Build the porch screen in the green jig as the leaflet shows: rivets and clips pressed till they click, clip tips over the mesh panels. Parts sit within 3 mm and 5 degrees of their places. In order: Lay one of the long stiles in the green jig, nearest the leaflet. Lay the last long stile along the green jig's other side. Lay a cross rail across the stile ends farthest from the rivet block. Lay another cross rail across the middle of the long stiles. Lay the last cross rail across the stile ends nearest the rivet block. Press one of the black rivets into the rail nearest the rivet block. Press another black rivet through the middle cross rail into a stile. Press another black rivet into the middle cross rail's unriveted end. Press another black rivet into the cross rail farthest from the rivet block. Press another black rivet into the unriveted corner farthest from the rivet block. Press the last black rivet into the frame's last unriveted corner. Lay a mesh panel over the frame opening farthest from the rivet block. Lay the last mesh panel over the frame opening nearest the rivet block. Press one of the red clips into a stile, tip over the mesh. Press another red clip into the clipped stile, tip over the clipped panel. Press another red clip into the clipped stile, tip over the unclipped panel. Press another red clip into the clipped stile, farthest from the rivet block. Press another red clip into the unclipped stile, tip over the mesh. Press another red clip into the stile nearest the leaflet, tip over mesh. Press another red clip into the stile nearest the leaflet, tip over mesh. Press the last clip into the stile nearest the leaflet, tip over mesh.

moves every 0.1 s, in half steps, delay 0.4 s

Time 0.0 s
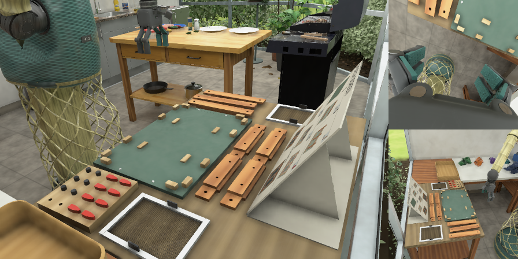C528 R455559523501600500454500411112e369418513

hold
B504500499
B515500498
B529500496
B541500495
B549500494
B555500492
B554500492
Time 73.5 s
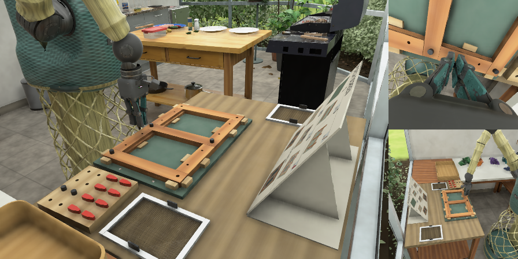C528 R446599454500600499450499413007e393434457

R566500610501502498500e563504568
R565504607
R561506597503502499500
R544504573
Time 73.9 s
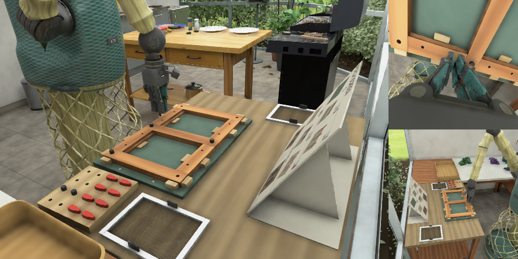C528 R461599478500600499449499414007e412433474

R529502546
R514498519
R504498506
hold
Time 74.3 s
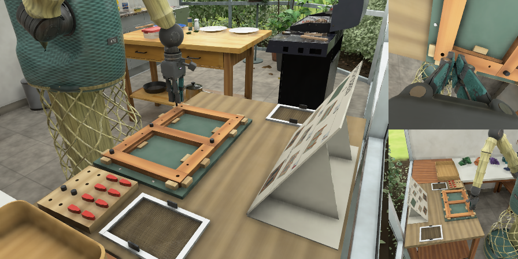C528 R476600503499600499448499415007e426434490

hold
hold
hold
R501500498
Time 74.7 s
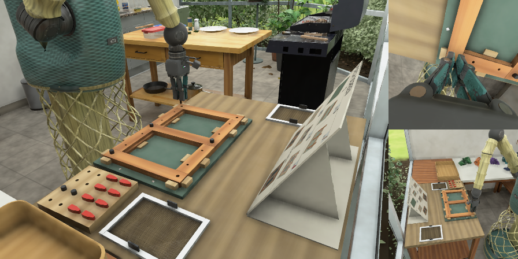C528 R478600508500600500448500415007e429435493

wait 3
R500508500
R500514500
R502516501
R502514501
R500516500
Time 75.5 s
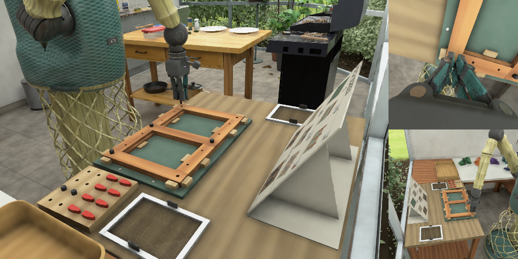C528 R478601507500600500448500415007e429435493

R500520500
R500522500
R500522500
R500518500
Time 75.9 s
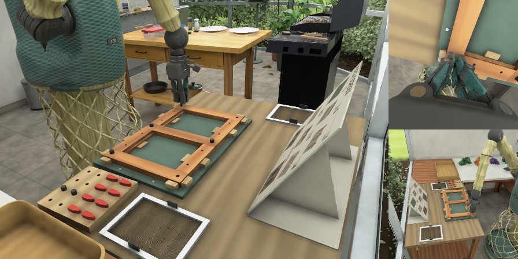C528 R479604507500600500448500415007e431437494

R500522500
R500524500
hold
hold
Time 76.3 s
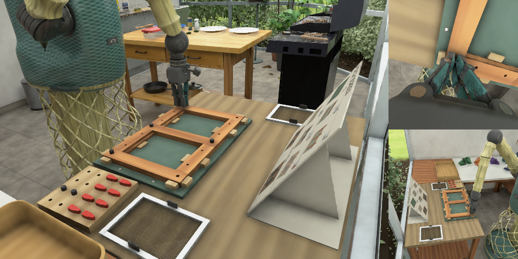C528 R479607507500600500448500415007e434439495

R500514500
R500504500499500502521e500502496
R500502500
hold
hold
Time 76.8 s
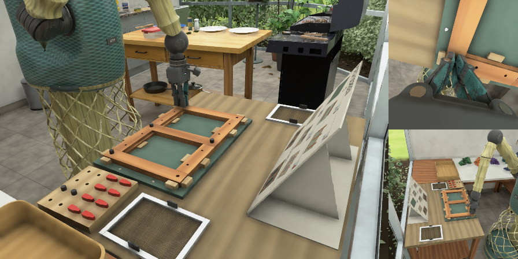C528 R479607507501600500448500415007e435439495

R500496500
R499478497
R495462491
R484462470
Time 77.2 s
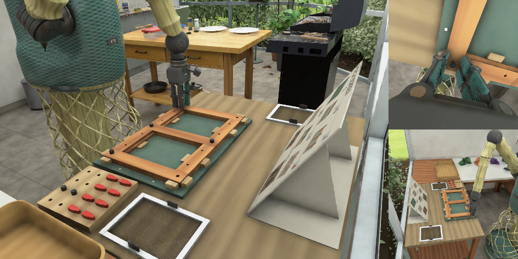C528 R479608507500600500448500415028e434440494

R472472446
R458486417500498500500
R447496395e439496420
R443500387
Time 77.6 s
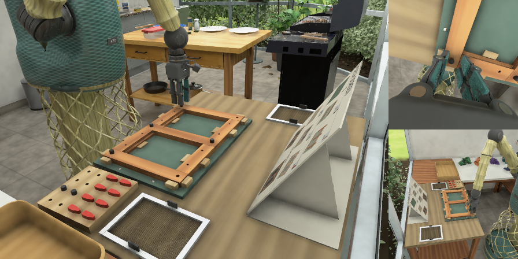C528 R478603506500600500448500415028e431437493

R442500385
R443500389500498500500
R443498389e422508424
R442498385e419512427
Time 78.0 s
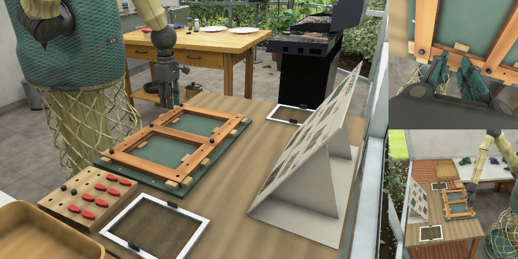C528 R468599486500600500448500414028e419434480

R443500387497498501500e419514434
R443500387
R444498385
R443498387e412522444
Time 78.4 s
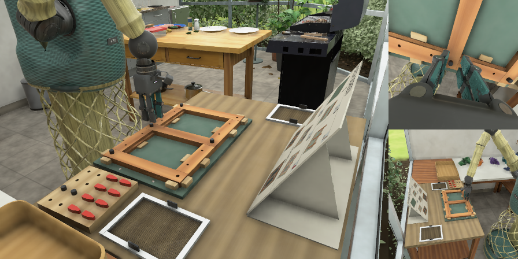C528 R455599461501600501449501414028e402435461

R444496385
R442498385497498501500
R443498387e417530459
R445498388499498502500
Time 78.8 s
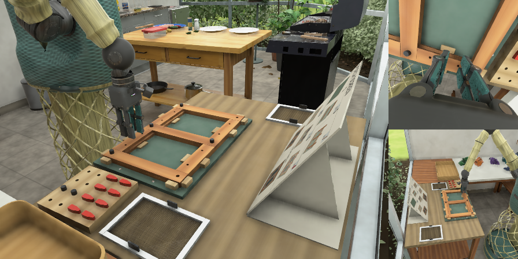C528 R444600439501600500450501413028e382439446

R445498388
R446506391e437538469
R452510399e445540470
R464512423
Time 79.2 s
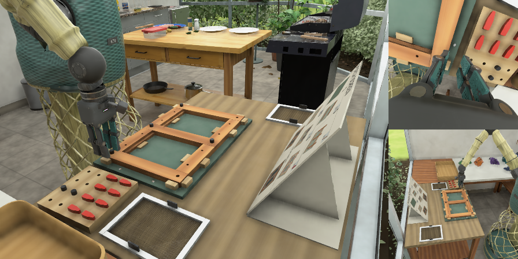C528 R429599411500600500451500413028e361446435

R478512453497498501500
R491506479
hold
hold
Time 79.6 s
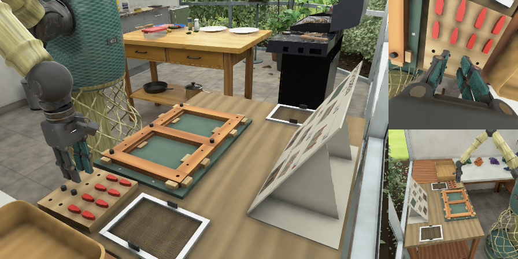C528 R417601388500600501451501413028e345456427

R501498503498500499500
hold
hold
R500512500
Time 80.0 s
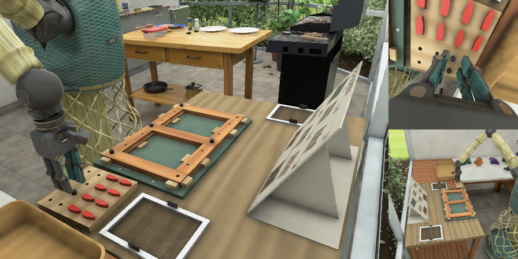C528 R415603384500600500452500412028e343458425

R502524501
R502530501
R502528501
R499516502
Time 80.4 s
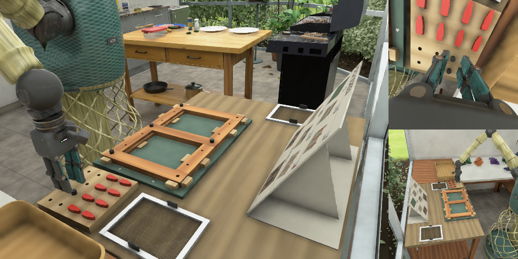C528 R415603384500600500452500412028e343458425

hold
R501496503
R501496503500500500472
hold
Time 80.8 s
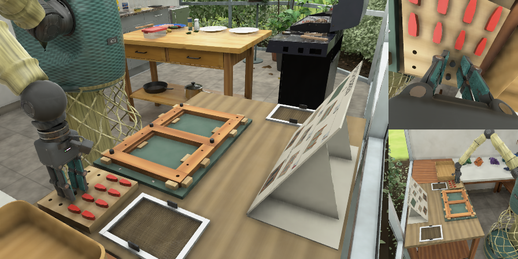C528 R415610383500600500452500412028e347461423

hold
hold
hold
hold
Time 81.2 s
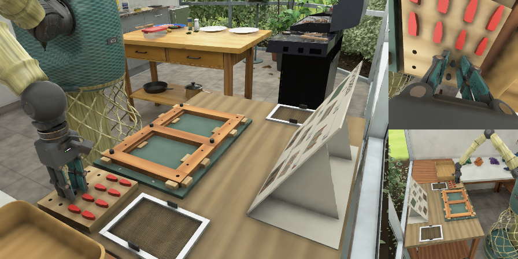C528 R415609384500600500452500412022e347461423

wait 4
R501474503e483492506
R501452503
R505448509
R515458517
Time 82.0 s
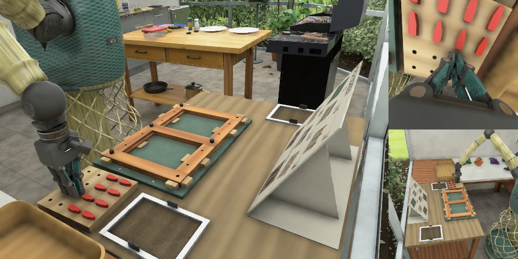C528 R415610384500600500452500412007e347462423

R542478534
R569494555500502500500e558484510
R588500571e579486512
R600498580e591484519
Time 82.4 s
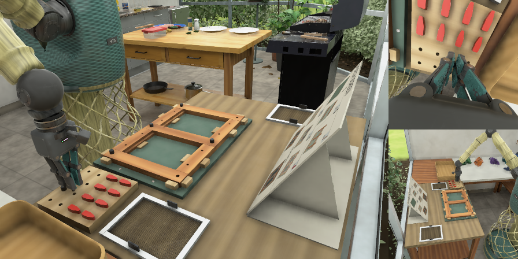C528 R416602384500600500452500412007e343458426

R602498585e594486522
R602500585501502498500e592490523
R601500583e592494528
R601500581e591496532
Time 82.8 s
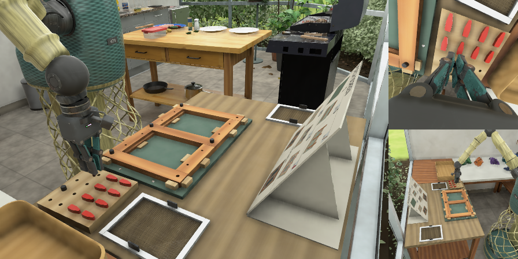C528 R429599395500600499451499413007e355453429

R603498583e590498533
R603498583501502498500e592500539
R603500583e590504540
R603500583e585508540
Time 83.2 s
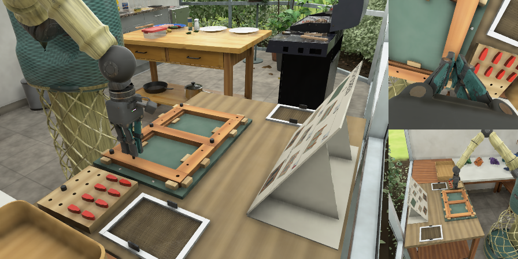C528 R452599413499600499451499413007e377450435

R601498583501502498500e582510543
R601500583e582514548
R601498581e580516549
R601498581500502500500e577518550
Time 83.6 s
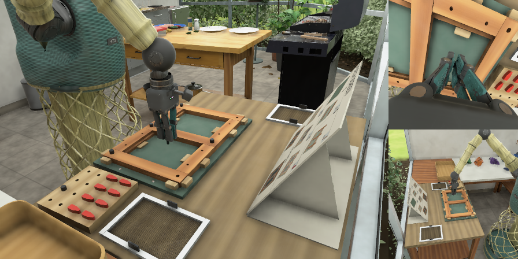C528 R475599431500600499450499414007e398450444

R601500583e576522552
R603502583e574526553
R598504579
R589504574501502498500
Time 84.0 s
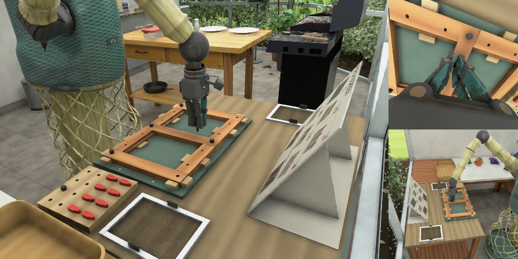C528 R497599449500600500449500414007e417453454

R567502554
R541500533
R518498516
R505500504
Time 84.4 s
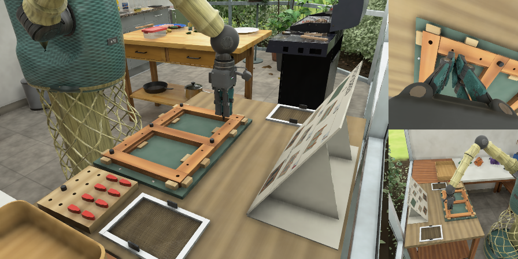C528 R520600467499600499448499414007e434459466

R500500500
hold
hold
hold
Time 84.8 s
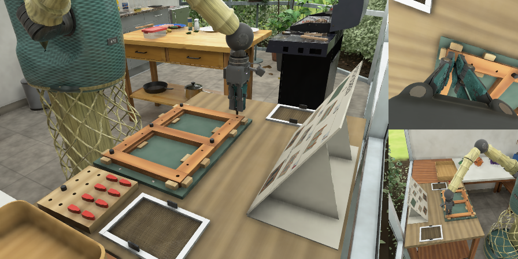C528 R530600476500600500447500415007e441462473

hold
R499500497
hold
R500500500
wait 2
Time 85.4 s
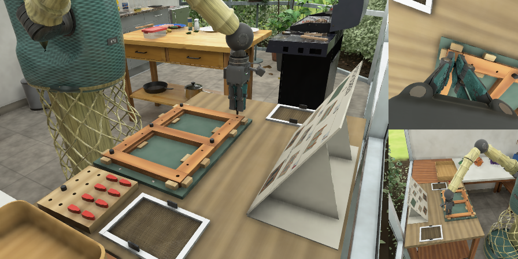C528 R530600476500600500447500415007e441462473

R499508502
R499516502
R500518500
R500514500
R499514502e503510493
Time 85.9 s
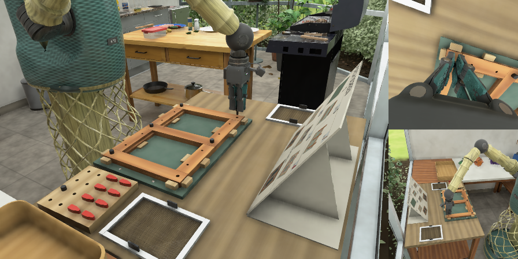C528 R530600476500600500447500415007e441462473

R499518502
R500522500
R500522500
R500518500
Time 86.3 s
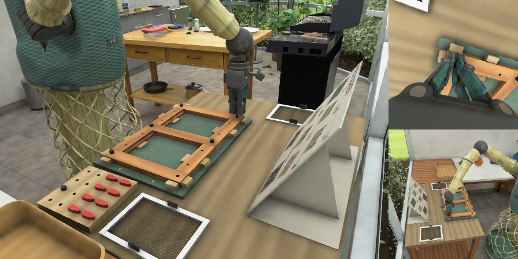C528 R530604476500600500447500415007e443464473

R500522500
R500524500
hold
hold
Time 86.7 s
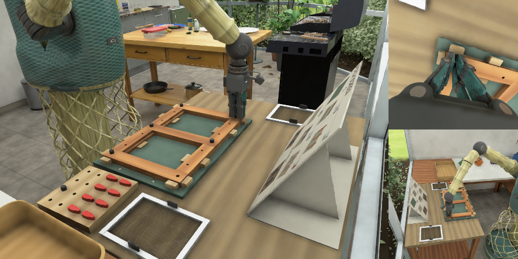C528 R530607476500600500447500415007e444466472

R500512500
R500504500500500500521
R500502500
hold
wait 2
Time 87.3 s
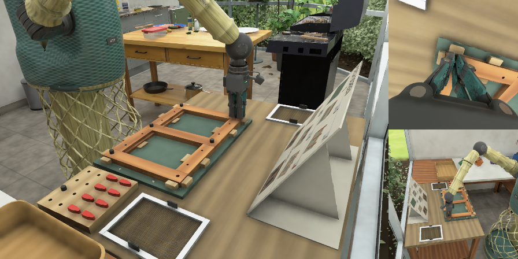C528 R530607476500600500447500415007e444467472

hold
hold
hold
R500494500
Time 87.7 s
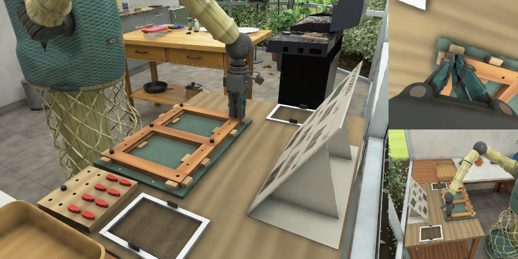C528 R530607476500600500447500415007e444466472

R498476499
R493462495
R472462483
R449472465
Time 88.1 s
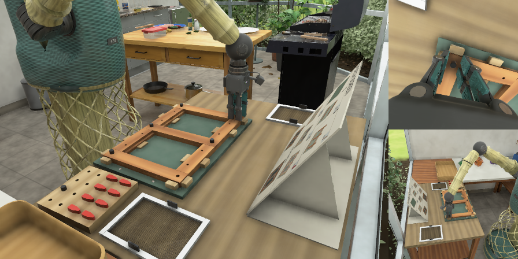C528 R530607476500600500447500415028e444466472

R425486445e441470453
R407494431502498501500
R398498425
R398498427
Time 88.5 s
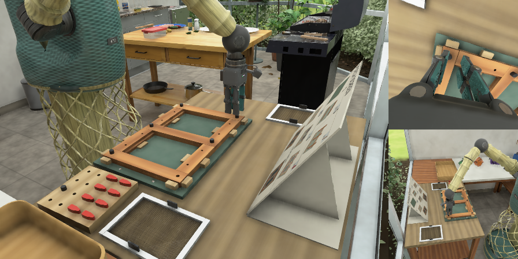C528 R526600473500600499448500415028e440461471

R398498427499498502500e426476454
R398500427e422480452
R399500428e423484455
R398498425e418486457
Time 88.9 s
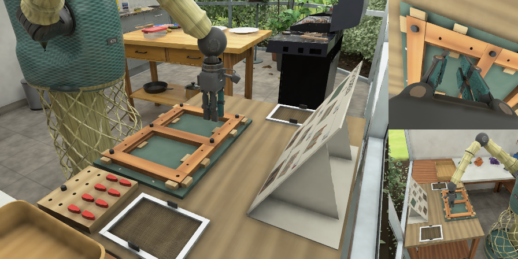C528 R505599458501600500448501414028e426455460

R399498428499498502500e417488459
R398498427e415490460
R398498425e413492464
R400500426e412496467
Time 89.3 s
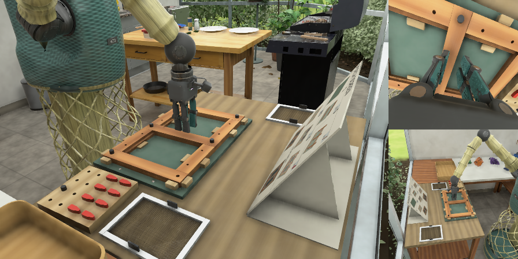C528 R482599442500600501449501414028e408450450

R398500425499498502500e409500468
R399498428e409502470
R398498427e405504473
R398498425497498501500e404506477
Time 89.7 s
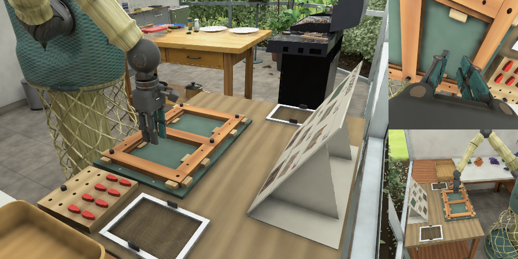C528 R460599426500600500450501413028e388448441

R398498425
R398498425
R403504430499500502500
R410510434e422522484
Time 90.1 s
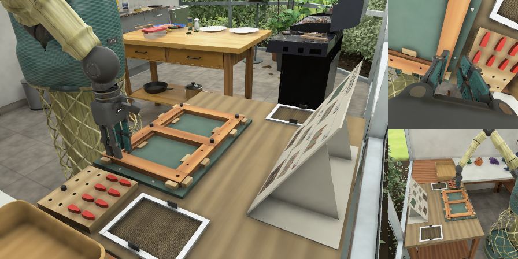C528 R437599410500600501451501413028e367449434

R432516449
R457518468
R482510484
hold
